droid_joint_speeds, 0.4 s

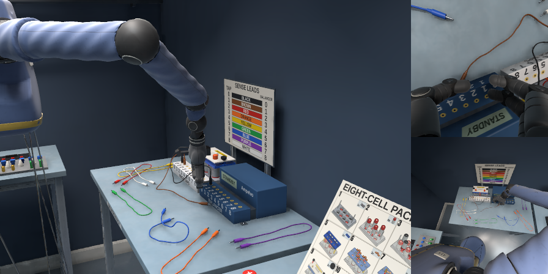R joints 94 57 -124 105 -47 -1 66, 712 -370 89, 10 21 -97, 35 91 23, 33, tips 0 -29 159, 15 27 160, -15 27 160. Torso joints 930. Base. Camera 88 -1854 690, 39 89 -25, 91 -41 -2

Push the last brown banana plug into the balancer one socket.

[-0.24, -0.05, 0.11, -0.10, -0.04, -0.13, -0.18, 0.78, 0.000, 0.000, 0.000, 0.000, 0.000, 0.000, 0.000, 0.000, 0.000, -0.003, 0.000, 0.000, 0.000]
